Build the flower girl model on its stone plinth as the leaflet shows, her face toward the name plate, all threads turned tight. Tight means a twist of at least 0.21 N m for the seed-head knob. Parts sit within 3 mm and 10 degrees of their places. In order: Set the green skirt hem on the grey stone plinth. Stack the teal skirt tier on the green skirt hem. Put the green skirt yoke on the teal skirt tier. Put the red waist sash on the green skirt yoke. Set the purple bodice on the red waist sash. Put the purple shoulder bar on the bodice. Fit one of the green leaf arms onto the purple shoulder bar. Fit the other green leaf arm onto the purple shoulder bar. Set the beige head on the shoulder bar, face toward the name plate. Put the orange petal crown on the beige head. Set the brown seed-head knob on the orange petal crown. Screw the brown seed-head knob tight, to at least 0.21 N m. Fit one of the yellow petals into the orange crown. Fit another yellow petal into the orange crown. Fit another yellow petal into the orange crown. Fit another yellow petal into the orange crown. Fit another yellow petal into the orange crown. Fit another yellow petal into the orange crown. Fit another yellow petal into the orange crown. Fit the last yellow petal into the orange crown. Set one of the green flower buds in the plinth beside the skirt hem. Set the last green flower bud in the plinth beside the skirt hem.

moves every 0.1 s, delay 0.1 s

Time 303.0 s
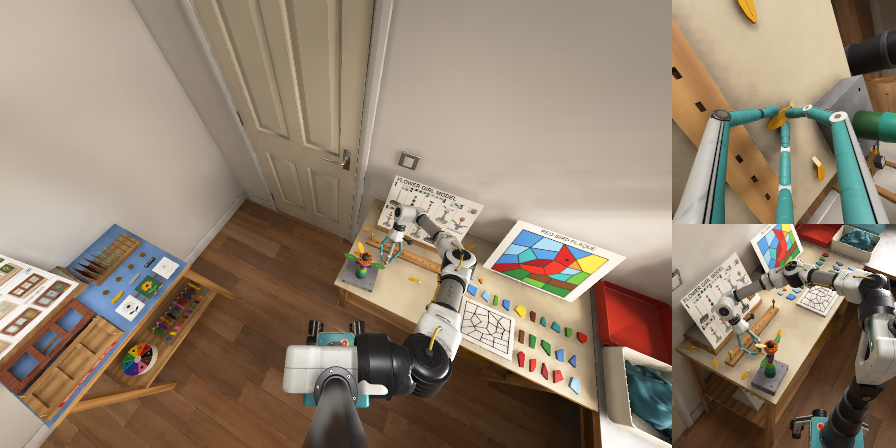C561 R569786349481582447404472492015t500484699i507504697m486511699e607689310

hold
R499499499t500503499m503496499
Rt500500499m501500500
Rt500499500i501501500m499500500
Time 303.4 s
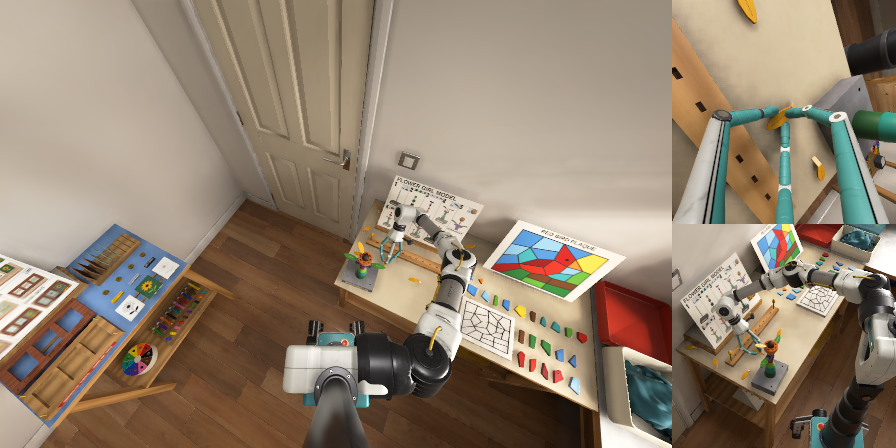C561 R569786350481582447404472492015t500484699i507504697m486511699e607689310

Rt500498500i502501500m498501500
Rt500498500i503502500
Rt500497500i503502500m498501500
Rt500494500i510505501m494502500
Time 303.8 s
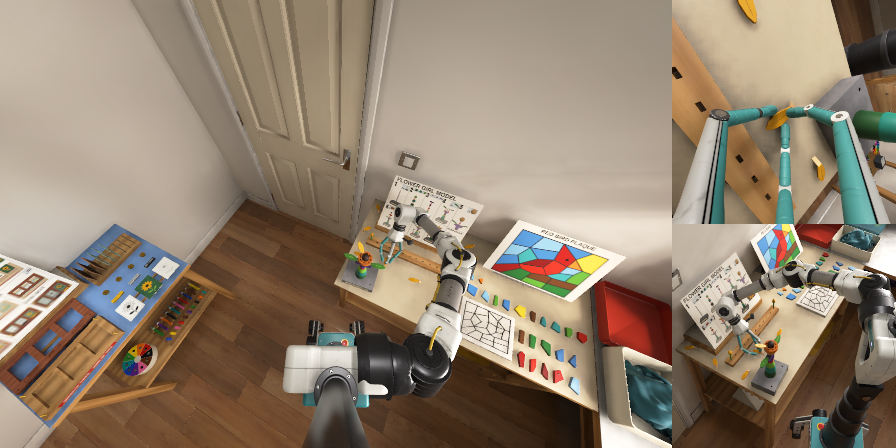C561 R569786350481582447404472492020t500481699i509506697m484512699e607689310

Ri510506502m495501500
Rt500495500i508505502m497500500
hold
Rt500497501i502501501
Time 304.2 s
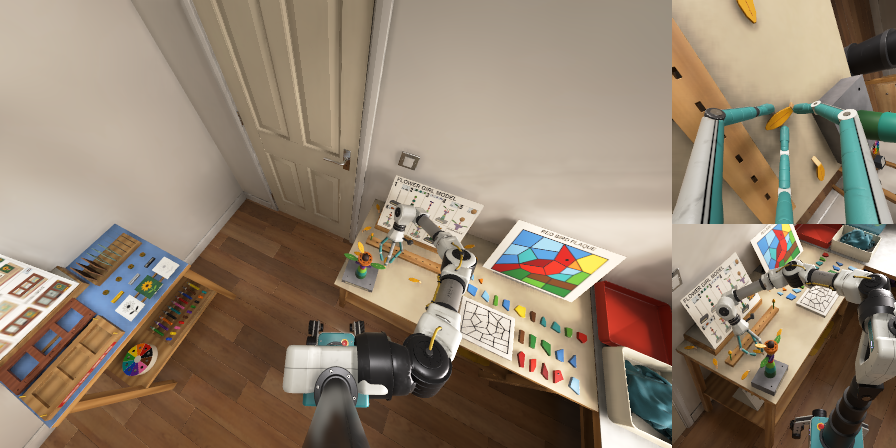C561 R569786350481582447404472492035t500476699i520512699m479513699e607689310

Rt500497501m499499500
R499497499
R499493499t500497501
R500491499
R499491499t500501500
R499493499
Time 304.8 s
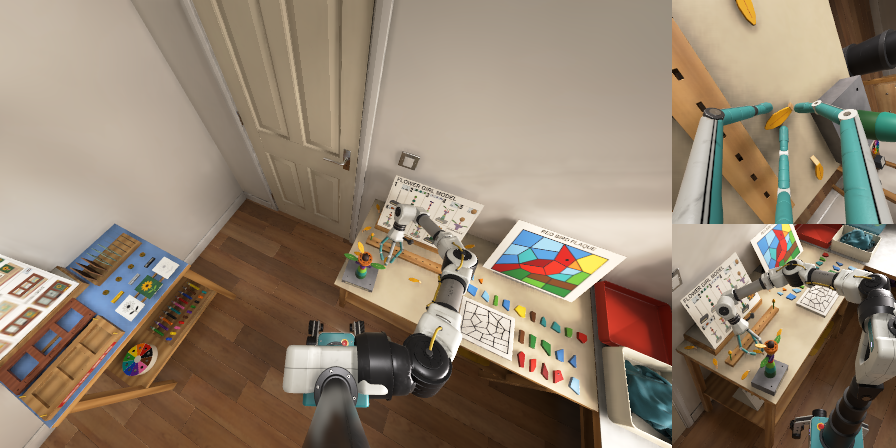C561 R569785350481582447404472492038t500473700i521512700m479512699e608688310

hold
R499497499t500501500
hold
hold
hold
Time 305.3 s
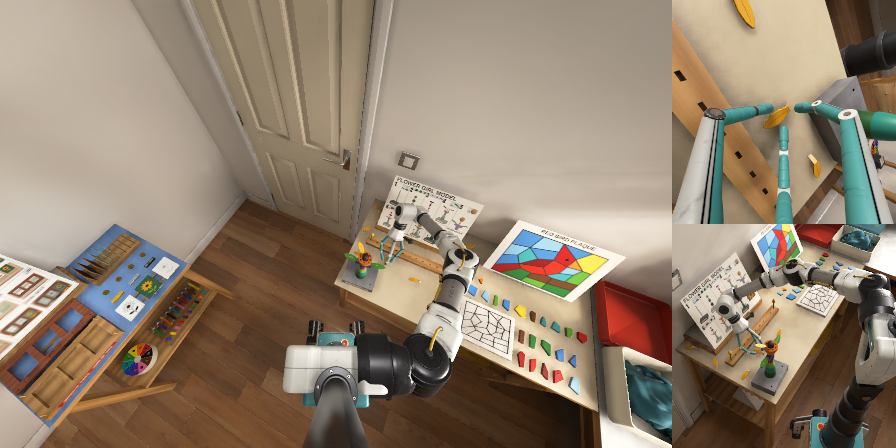C561 R569783350481582447404472492037t500475700i521512700m479512699e608687310

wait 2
R498503499500497500500
R498507498500494500500
R497509498
R498506499500497500500
hold
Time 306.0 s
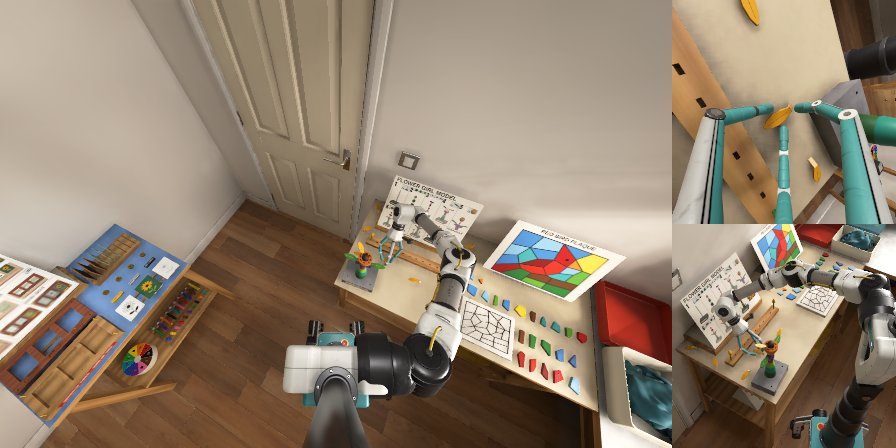C561 R569785349483582446405472487037t500475700i521512700m479512699e606689311

R499501499
hold
Rt500498500
hold
Rt500502501i497498500m502499501
Rt500504501i495497500m503498501
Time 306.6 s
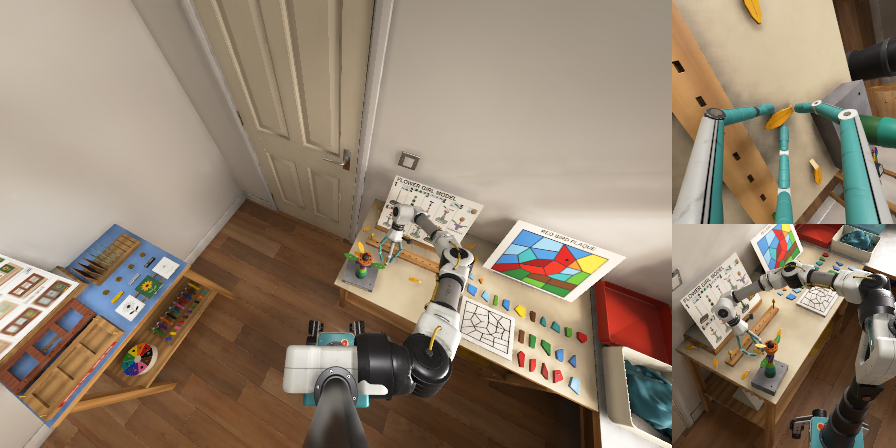C561 R569786350483582445405472486035t500476699i521512700m479512699e606689311

Rt500504500m504497500
Rt500506500i495497500m505496500
Rt500503499i497498499m503498499
Rt500506498i493496497m507495497
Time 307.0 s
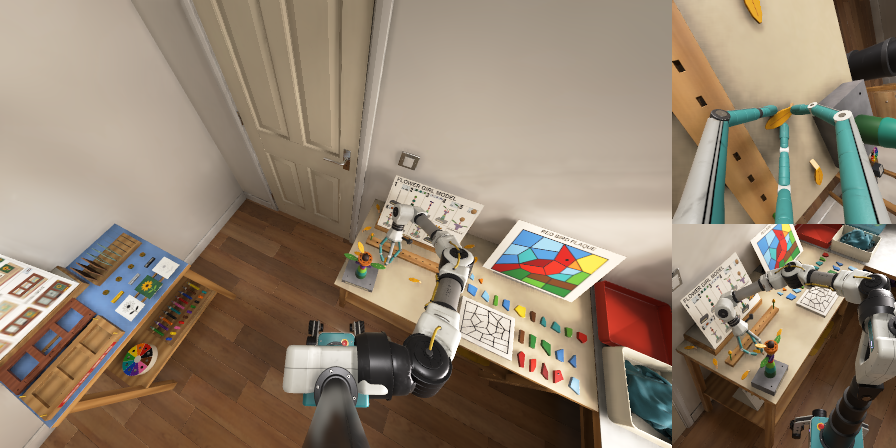C561 R569786350483582446405472486023t500482700i515509700m484510700e606689311

Rt500506498i493496497m508494497
Rt500504499i497498499m505495498
Ri501501501m503495499
Ri501501501m504494498
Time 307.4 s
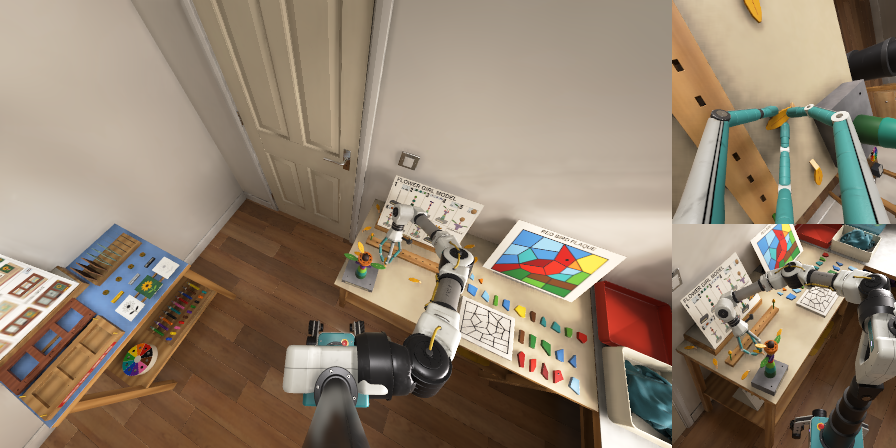C561 R569786349483582445405472486017t500483699i510506697m486510699e606689311

hold
hold
R499492499
R499486499
R499481499m503495499e506488500
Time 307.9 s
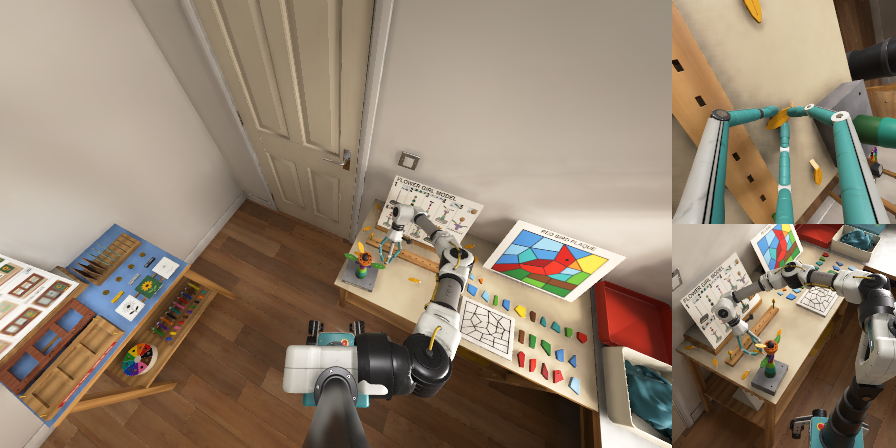C561 R569786349483582445405472486018t500483699i510506698m486510699e606689311

R500482499i500499500
R499487499
hold
hold
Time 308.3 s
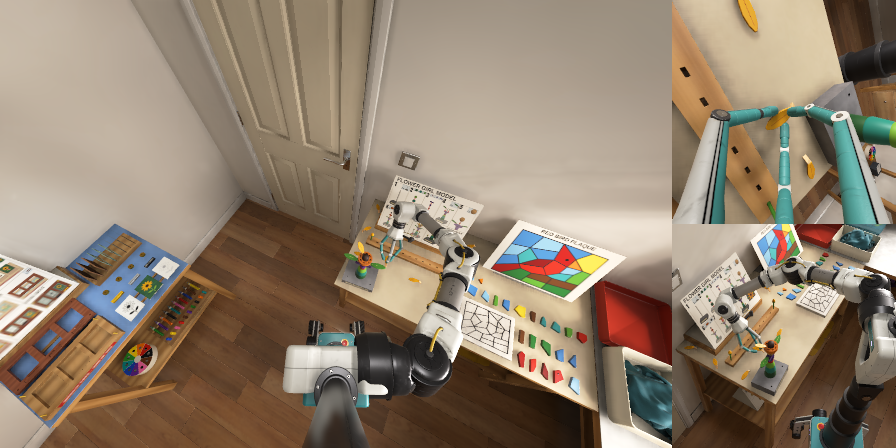C561 R569780350483582446405472486018t500483699i511506698m485510699e608685311

hold
R498486498503500499500
R497472497506500498500
R493451495511501496500
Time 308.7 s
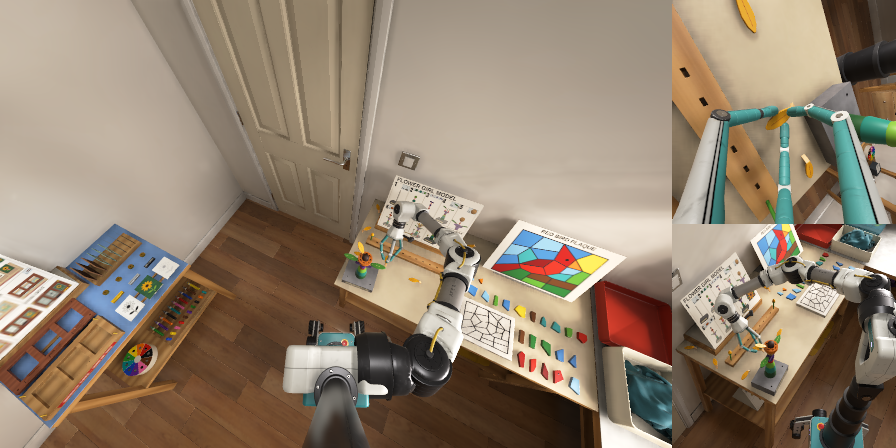C561 R569779349484583446405472486018t500483699i511506698m485510699e609684310

R488437493514501495500
R481428491516501495500
R476427489517502495500
R471428488517502495500
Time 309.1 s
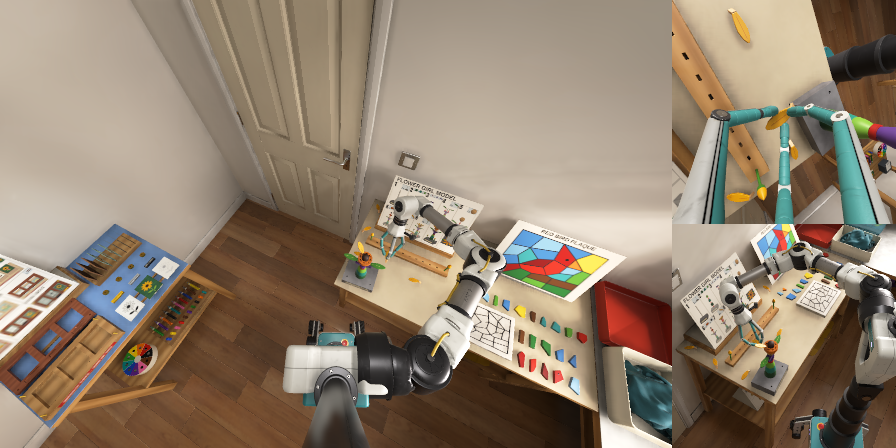C561 R565760349488591461404480483018t500483699i511505698m485510699e620672304

R468430487517502495500t500504499i498500499m505493498
R464432486516501494500t500506499i497499499m506492498
R462433485517501494500t500505499i498499500m505493498
R459435484518502494500t500504499i501500500m503494498e495466507
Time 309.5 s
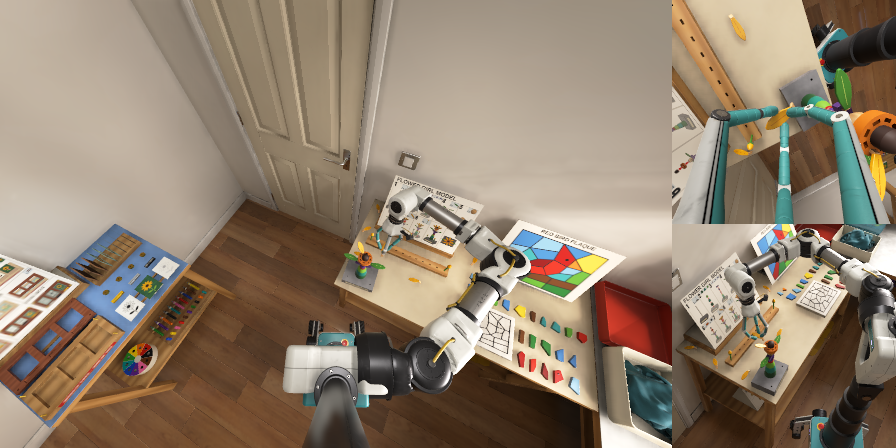C561 R555735346494598482402491482017t500483699i509505697m485509699e625660300

R458440483519502494500m504494498
R463453484518502495500i501501500
R470470488516501496500
R482488492510501497500
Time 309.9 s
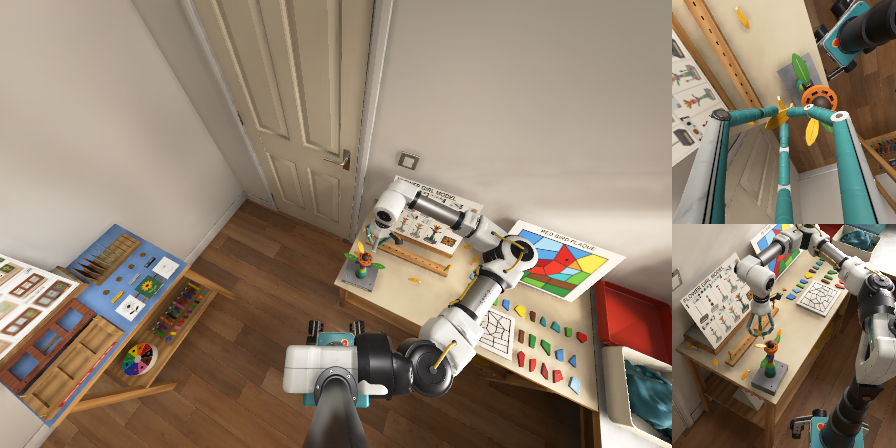C561 R542715343501600506401502483018t500483699i510505697m485509699e622648304

R491501496
R497505498
R499503499500500500500
hold
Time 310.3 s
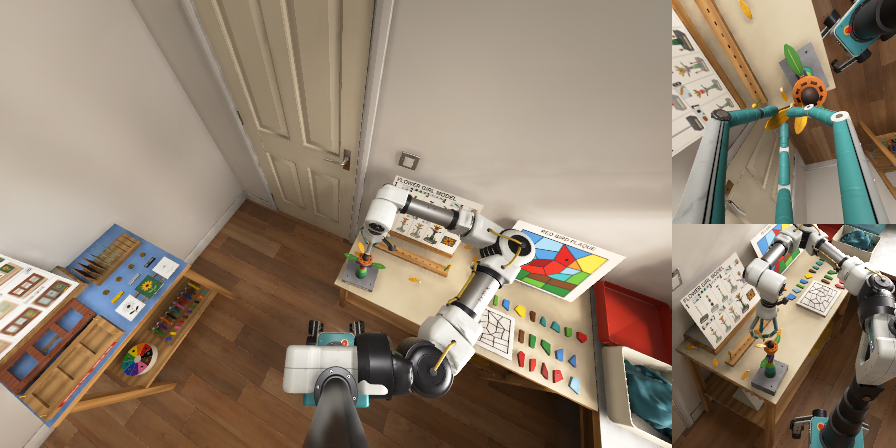C561 R538713342504599515401506485018t500483699i509506697m485509699e620646307

R499499498501500500500
hold
R499499499
hold
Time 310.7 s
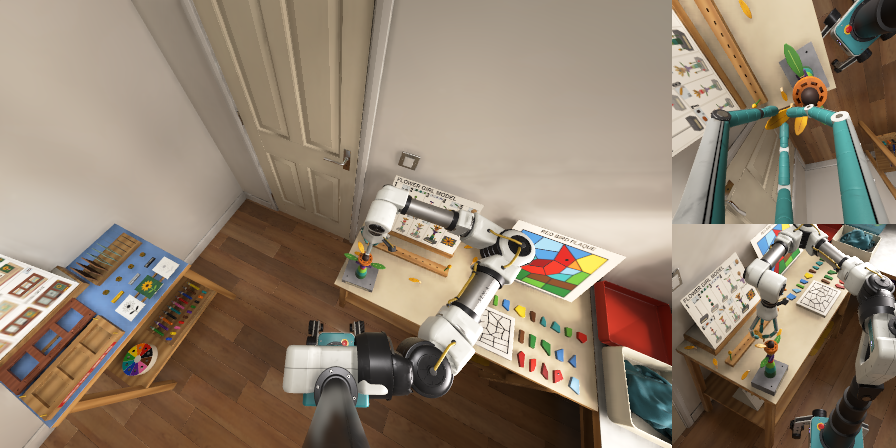C561 R538713341504599515401506485018t500483699i509506697m485509699e620646306

hold
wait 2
R498500496500498500500
R497501494501497500500
R496502493501496500500
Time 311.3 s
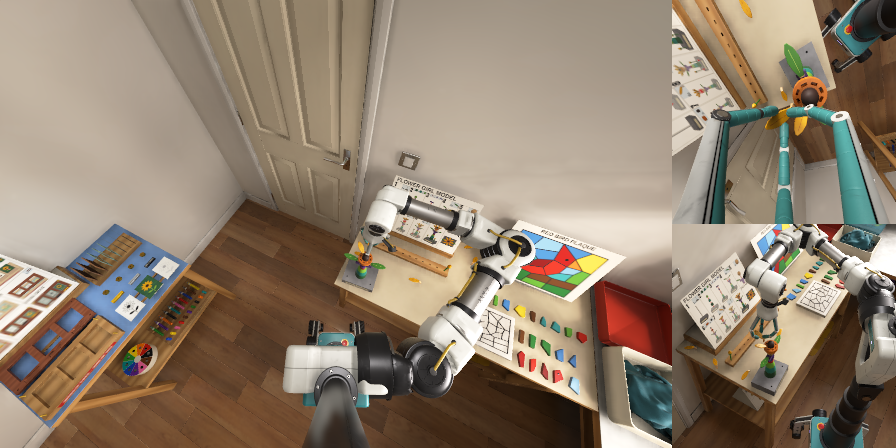C561 R538713341504599515402506483018t500483699i509506697m485509699e620646306

R496503493501496500500
R497503495
R498502496
R498501497
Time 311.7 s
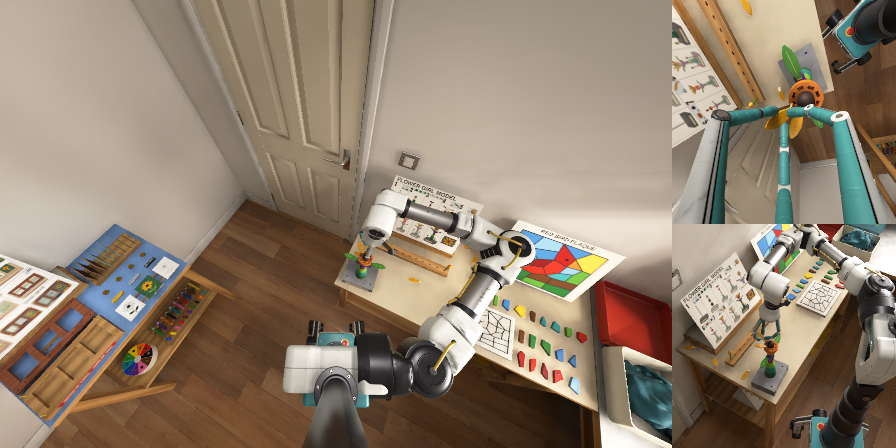C561 R537715339503599517402506480018t500483699i509506697m485509699e620647306

R498501498
R498502499
R499502499
R499503499
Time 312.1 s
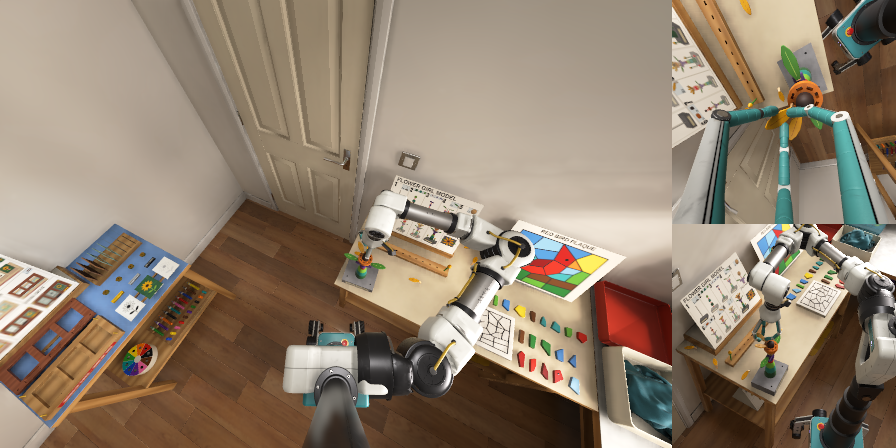C561 R537715339503599517402506479018t500483699i509506697m485509699e620647306

R499503499
hold
hold
hold
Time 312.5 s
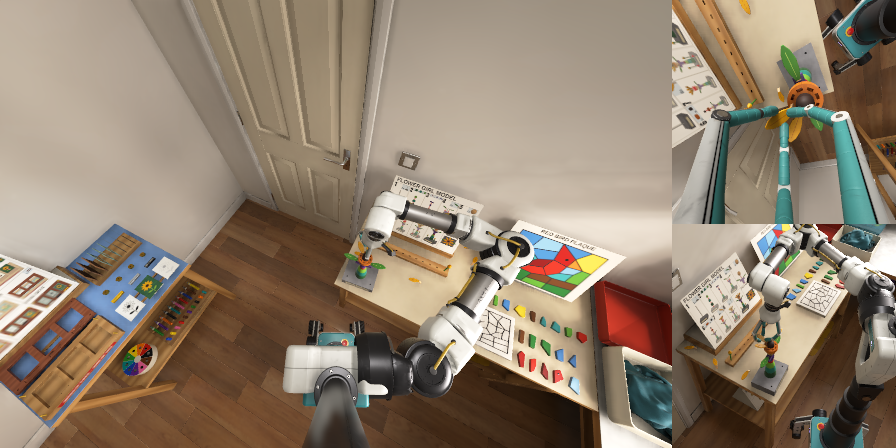C561 R537717339503599517402506479018t500483699i510506697m485509699e620648306

R499500499
Ri499500500m506495498
R499500499
hold
Rm505494498
